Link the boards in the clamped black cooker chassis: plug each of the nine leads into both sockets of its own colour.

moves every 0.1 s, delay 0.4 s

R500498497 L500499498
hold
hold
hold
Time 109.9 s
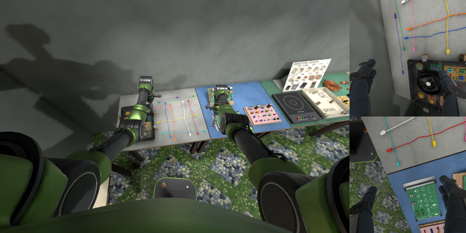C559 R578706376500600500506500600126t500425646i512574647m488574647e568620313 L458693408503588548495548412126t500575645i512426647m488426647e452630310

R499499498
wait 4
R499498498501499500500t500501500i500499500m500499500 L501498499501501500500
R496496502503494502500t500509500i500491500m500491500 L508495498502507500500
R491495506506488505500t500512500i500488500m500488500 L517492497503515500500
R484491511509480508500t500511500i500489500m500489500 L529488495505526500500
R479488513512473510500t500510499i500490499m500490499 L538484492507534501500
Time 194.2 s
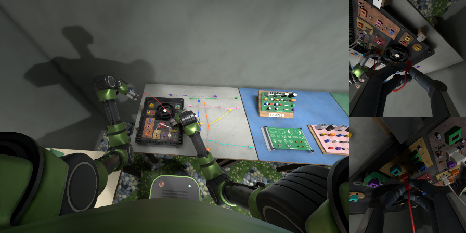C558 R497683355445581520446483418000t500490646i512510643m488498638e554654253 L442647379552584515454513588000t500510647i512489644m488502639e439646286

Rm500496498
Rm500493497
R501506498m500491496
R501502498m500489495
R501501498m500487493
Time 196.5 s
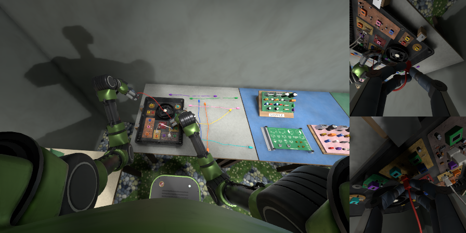C558 R497684354445582519445483418004t500486646i512512642m488502641e554654252 L442647379552584515454513588000t500510647i512489644m488502639e439646285

Ri500496503m500504500
hold
hold
R509487498
R519473498 L501500499
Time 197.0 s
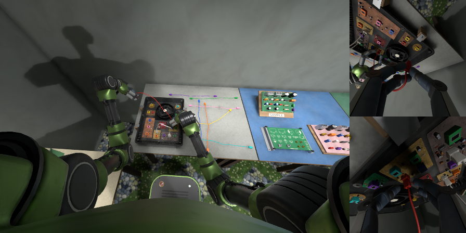C558 R497684354445582519445483418030t500476645i512519644m488528647e554654252 L442647379552584515454513588000t500510647i512489644m488502639e439646285

R529453497500499498500 L502503498
R536439497499498496500 L504507497
R539430499499497493500 L507514496500500499500
R542430502498496491500 L510520496500499498500
R548438512497495488500 L513524496500499497500
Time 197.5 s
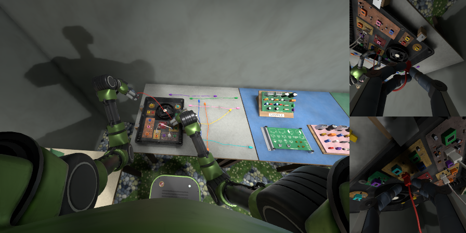C558 R500680354445582519445483418027t500479645i512516647m488531647e554654252 L442647379552584515454513588000t500510647i512489644m488502639e439646285

R555449524497494487500 L514525497499499497500
R559468537496494485500 L515526497499499497500
R561486547496494485500 L516525497499499497500
R560501554497494484500 L516525497500499497500
R559509556497493484500 L516524497500499497500
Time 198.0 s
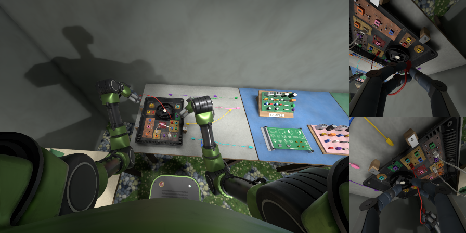C558 R516654355453587516447487416027t500479645i512516647m488531647e553652263 L445653378554583515453514587000t500510647i512489644m488502639e441648281

R557514558497493484500 L517524497500499497500
R557516558497494484500 L516523498
R556517558498494485500 L513521498
R556517558499495486500 L510518498
R556517558499495488500 L507516498
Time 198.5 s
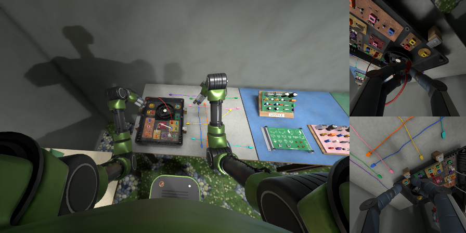C558 R541648374472596507453493412027t500479645i512516647m488531647e555644285 L451664377557581515453517587000t500510647i512489644m488502639e443650275

R556517557499496489500 L506515498
R552516553500497492500 L505513498
R547514547500498494500 L505511499
R537511537501499497500 L504509499
R527508527 L503507499
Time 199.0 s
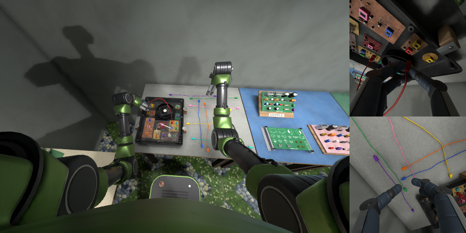C558 R565655399492600501461497408027t500479645i512516647m488531647e561632302 L457673376558580515453518586000t500510647i512489644m488502639e445652271

R515505515
hold
hold
hold
hold
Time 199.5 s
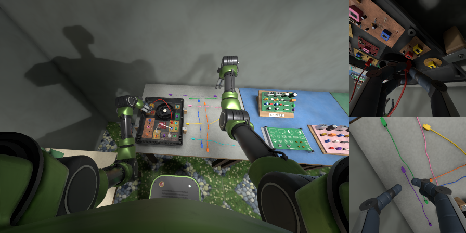C559 R584661418499600499463499407027t500479645i512516647m488531647e568615317 L458678376558580515453518586000t500510647i512489644m488502639e445652269

hold
hold
R499499499
hold
R499499499
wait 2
Rt500484493i500520490m500505489 L501504499499500499500
Rt500488484i500516484m500501484 L503508499498501498500
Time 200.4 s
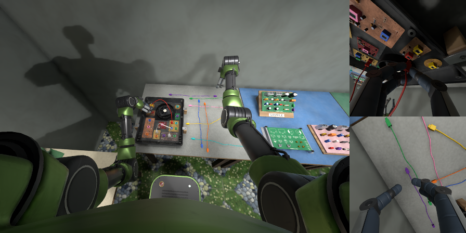C559 R586661420499600500463500407027t500479645i512516647m488531647e568614318 L459679376558580515453518586000t500510647i512489644m488502639e445652269

Rm500500486 L504509499498503498500
Rt500501489i500501491m500495492 L504507499499505499500
Rt500508496i500493497m500491497 L503504499500507500500
Rt500510499i500494499m500494499 L502503500501508500500
Rt500505500i500495500m500495500 L501502500501509500500
Rt500505500i500495500m500495500 L500502500500508500500
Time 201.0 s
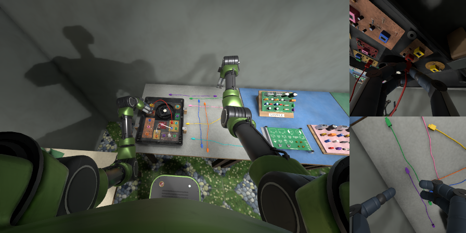C559 R586661420499600500463500407045t500468632i512530632m488531632e568614318 L460681376560579513455520587000t500510647i512489644m488502639e445652269

Rt500502499i500498499m500498499 L499503499500499500500
Rt500510495i500493497m500494497 L499503498500488500500
Rt500503499i500498499m500498499 L500503497500481500500
Rt500508496i500494498m500494498 L500503497500481500500
Rt500499502i500500501m500500501 L500504498500492500500
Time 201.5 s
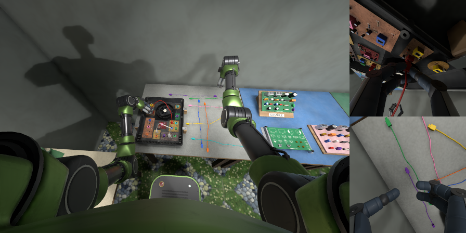C558 R586661420499600500463500407028t500477629i512523631m488522631e568614318 L460682376561579506465520591000t500510647i512489644m488502639e445651272

Rt500497503i500501502m500501502 L500506499500505500500
Rt500495503i500502502 L500508500500510500500
L500509499
L500511499499502500500
L501513498499499500500
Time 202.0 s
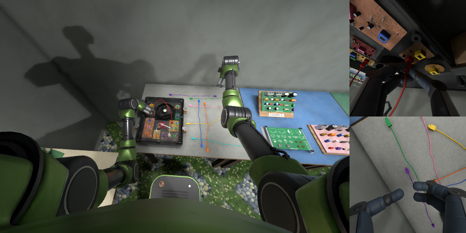C558 R586661421499600500463500407016t500484626i512518629m488517629e568613318 L460683376559579518448520583000t500509646i512489644m488502639e446653268

L501513498
L501514498
hold
hold
L500506498
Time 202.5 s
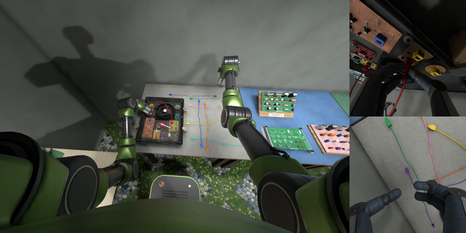C558 R586661421499600500463500407023t500480629i512519631m488519631e568613319 L460684377561578513455520587000t500508646i512488644m488502639e445652270

L500502498
L501501498
hold
hold
hold
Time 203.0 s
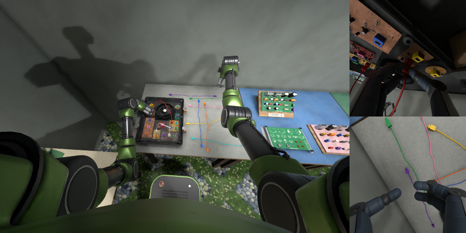C558 R585662421499600500463500407023t500480629i512519631m488519631e568613319 L460685377560578514455520587000t500508646i512488644m488501639e445652270

L500502498
hold
L500501498
L500499498
L500498498
L500497498
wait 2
Lt500498498i500504498m500490507
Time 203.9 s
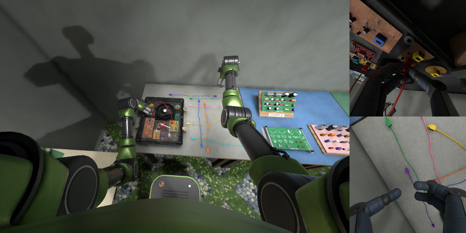C559 R586661420499600500463500407023t500480629i512519631m488519631e568613318 L460684376560579513455520587000t500509646i512488644m488501639e445652269

Lt500516498i500490499m500480507
Lt500513497i500488499
Lt500512496i500489498m500483503
Lt500507500i500496501m500483502
Lt500501502i500503503m500486501
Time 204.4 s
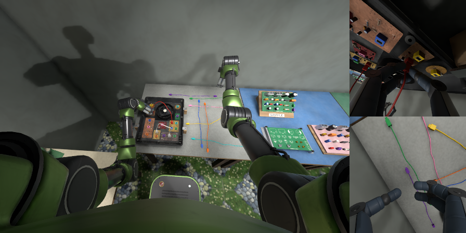C559 R586661420499600500463500407023t500480629i512519631m488519631e568614318 L460684376560579513454520587000t500509647i512488644m488501639e445652269

Lt500498502i500506503
Li500506502
Li500504501
hold
Lt500499500
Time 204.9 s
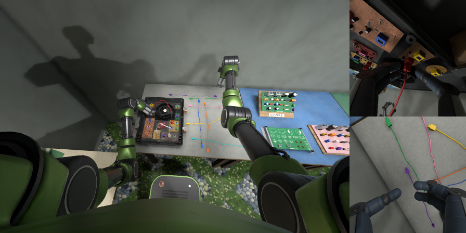C559 R586661420499600500463500407023t500480629i512519631m488519631e568613318 L460684376560579513454520587031t500524644i512478644m488474647e445652269

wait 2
L493487500
L487473500
L485453500
L488438500500499500500
L493428499500498498500
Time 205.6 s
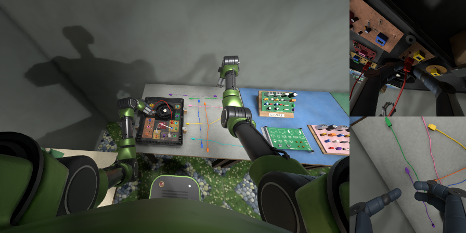C559 R586661420499600500463500407023t500480629i512519631m488519631e568614318 L460684376560579513454521587027t500521645i512484646m488469647e445652269

L497425499501497495500
L499424498501495490500
L499424498501492485500
L498424498502490482500
L498426498502489480500
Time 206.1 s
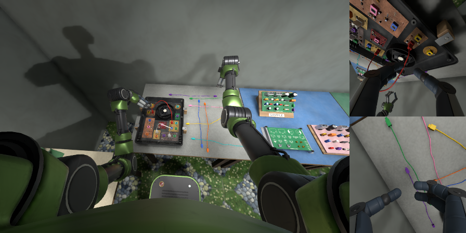C559 R586661420499600500463500407023t500480629i512519631m488519631e568614318 L455661376561578515453521586027t500521645i512484646m488469647e444650275

L498431498502490482500
L499438498502492485500
L500451498501495489500
L501464498501497493500
L500478498
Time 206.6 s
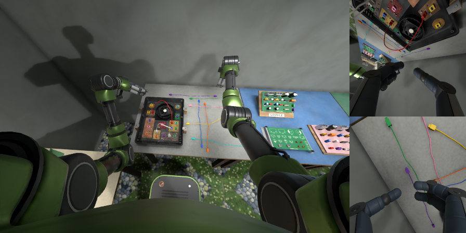C559 R586661420499600500463500407023t500480629i512519631m488519631e568614318 L455629376574562526448529580027t500521645i512484646m488469647e439647284

hold
L500496499500500499500
hold
hold
L500500499
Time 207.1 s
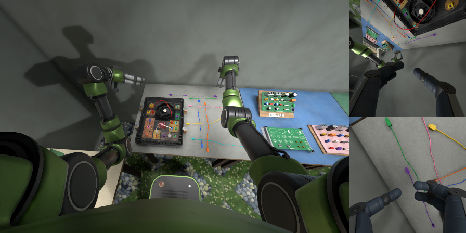C559 R586661420499600500463500407023t500480629i512519631m488519631e568614318 L455612376579552532447535577027t500521645i512484646m488469647e435643291

R500504499e500502502 L500504499e500504501
R500511499e500509502 L500511498e500512501
R500520499e500518502 L500521498e501520500
R500528499e500523501 L500528499e501526498
R500531499e500525501 L500531499e501528498
R500531498e500525501 L500531499e501528498
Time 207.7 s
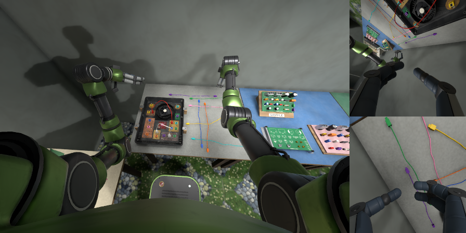C559 R586661420499600500463500407023t500480629i512519631m488519631e568614318 L455611376580551532447535577027t500521645i512484646m488469647e435643292

R500527498e500524501 L500527499e501527500
R500525498e500524502 L500525499e501526501
R500524499e500524502 L501524499e500525502
R500522499e500524502 L501522499e500525504
R500515499e500519502 L501515499e499519506
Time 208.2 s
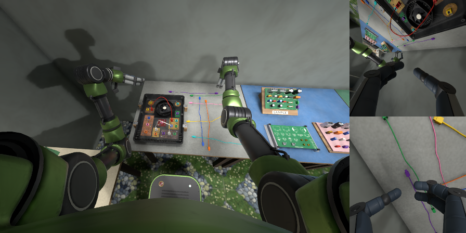C559 R586663420499600500463500407023t500480629i512519631m488519631e568614318 L455613376580551531447535577027t500521645i512484646m488469647e436643290

L500507499
hold
hold
hold
hold
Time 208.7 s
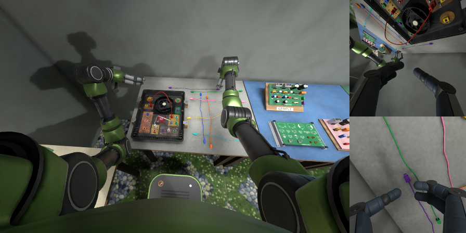C559 R586662420500600500463500407023t500480629i512519631m488519631e568614318 L455612376580551531447535577027t500521645i512484646m488469647e435643291

hold
R501508499
R501516498500501500500
R502526498500502500500
R502529498
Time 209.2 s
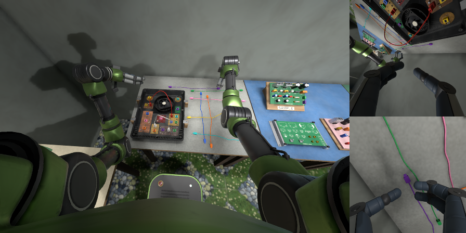C559 R586662420499600500463500407023t500480629i512519631m488519631e568613318 L455611376580551532447535577027t500521645i512484646m488469647e435642292

R501527498500502499500
R500521498
R500512498
hold
hold
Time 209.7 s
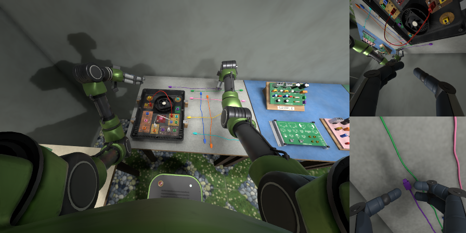C559 R586670420500600500462500408023t500480629i512519631m488519631e568614318 L455611376580551531447535577027t500521645i512484646m488469647e435642292

hold
Rt500504500i500497501m500496500
Ri500496501m500495500
Rt500504500i500499501m500495500
Rt500505500i500501501m500495500
Rt500505500m500495500
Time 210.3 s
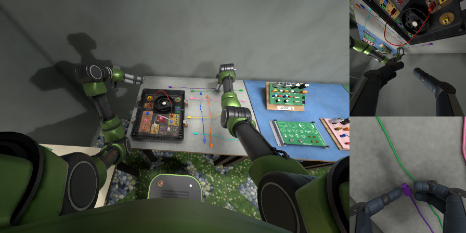C558 R586674420501600500461500408023t500480629i512519630m488519631e568614318 L455612377580551531447535577027t500521645i512484646m488469647e435643292

Rm500495500
Rt500501500i500499501m500498499
Rt500503498i500496500m500496498
Rt500506496i500493499m500494496
hold
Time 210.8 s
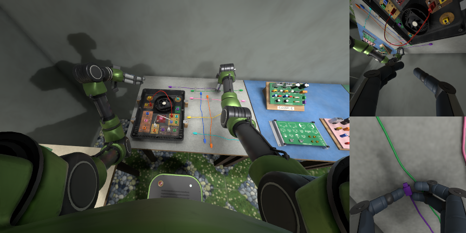C558 R586674421501600500461500408014t500486629i512520630m488513631e568613318 L455612377580551531447535577027t500521645i512484646m488469647e435643292

Rt500505497
hold
Rt500503499
hold
Rm500495498
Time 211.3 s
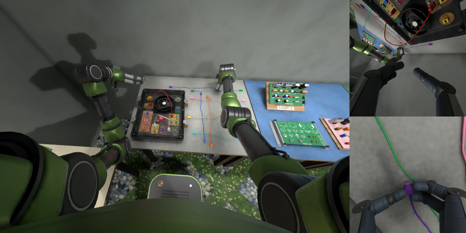C558 R586674420501600500461500408007t500490627i512517629m488511630e568614318 L455611377580551532447535577027t500521645i512484646m488469647e435643292

Ri500496499
hold
R500500499 L501497499
R500494499e501491501 L500492499e500492501
R500485499e501482501 L500483499e500483501
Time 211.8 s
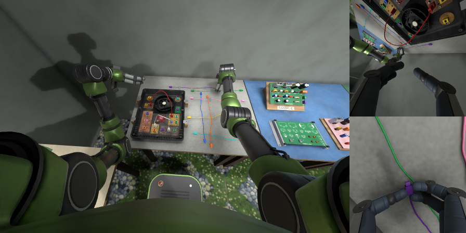C558 R586674420501600500461500408006t500491627i512516629m488511630e568614318 L455611377580551531447535577027t500521645i512484646m488469647e435643292

R501474499t500503499e501474501 L500474499e500475502
R500466498e501472501 L500467498e499471504
R500467498t500503499i500497499m500495498e501471501 L500468498e500471504
R500470498e501471502 L500470499e500472503
R500472499e501470502 L500472499e500473502
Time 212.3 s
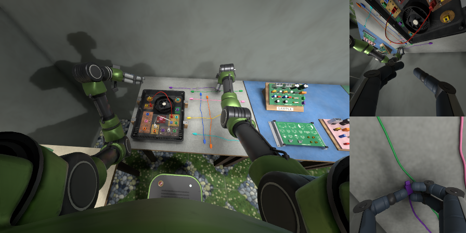C559 R586674420500600500461500408004t500491627i512514629m488510630e568614318 L455611376580551531447535577027t500521645i512484646m488469647e435642292

R500473499t500502500i500497499m500496498e501470502 L501473499e501473501
R500473499t500501500i500498499e501470502 L501474499e501473500
R500474499e501470502 L500475499e501474499
R500478498i500498499e501470502 L500479499e501476497
R500485499e501476502 L500486499e502482496
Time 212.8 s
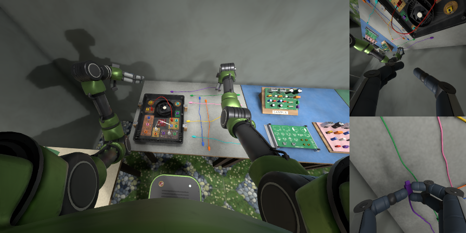C559 R586673420500600500461500408003t500492627i512514629m488509630e568615318 L455609376580551531447535577027t500521645i512484646m488469647e435643293

hold
hold
hold
R490488499
R479476499501502499500
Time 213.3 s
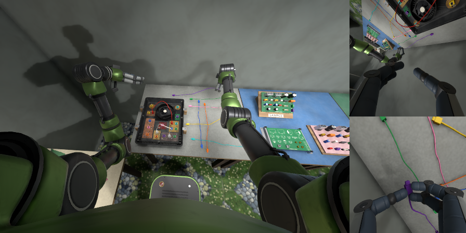C558 R586674420500600500461500408003t500491627i512514630m488509630e568614318 L455611376580551532447535577027t500521645i512484646m488469647e435642292

R464461499503505497500
R454451499506510494500
R447444499508514490500
R445442500509518488500t500503499i500497499
R445441500511520486500m500496498
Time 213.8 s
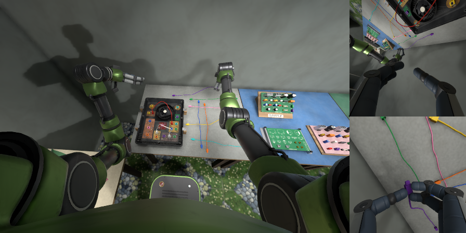C559 R583672420501600500460500408003t500491627i512514630m488509630e567615317 L455612376580551531447535577027t500521645i512484646m488469647e435643291

R445441500512522485500t500504498i500496498m500495497
R445441500513523484500
R446441500513523484500
R448440496513523484500m500495498
R452440489512522485500t500503499 L502499498
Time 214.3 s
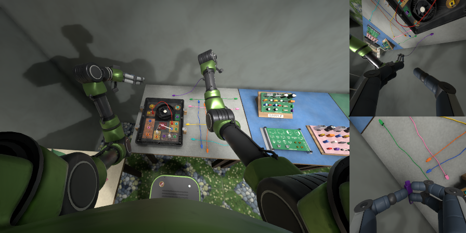C559 R561647421518598511442520421002t500492627i512514630m488508630e552616316 L455611376580551531447535577027t500521645i512484646m488469647e435642292

R467444472511520486500 L511502496
R484451454510517488500i500495498 L524507494
R505465439507513491500m500495497 L540512491500502502500
R521476431504509494500 L554515488500505505500
R532485428 L564519487500509509500
